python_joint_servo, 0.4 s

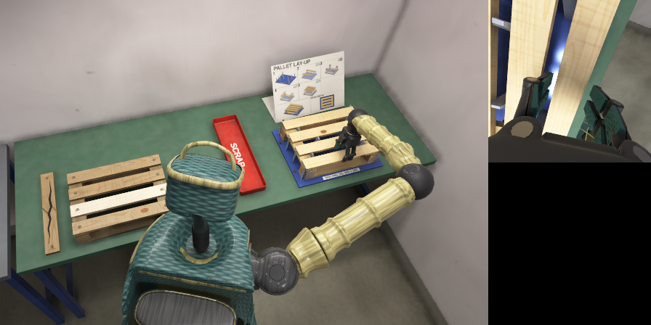R joints 117 51 39 83 -68 -65 -99, 814 -498 129, -1 -1 -100, -88 -48 1, 68. Torso joints 723. Base. Camera -388 -118 1568, 59 4 -81, 16 -98 7
arm.servo_j([2.047, 0.891, 0.685, 1.454, -1.193, -1.141, -1.721])
arm.gripper.move(0.068)
torso.move(0.723)
base.move(0.000, 0.000, 0.000)

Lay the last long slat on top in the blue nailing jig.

arm.servo_j([2.157, 0.910, 0.704, 1.483, -1.176, -1.252, -1.714])
arm.gripper.move(0.092)
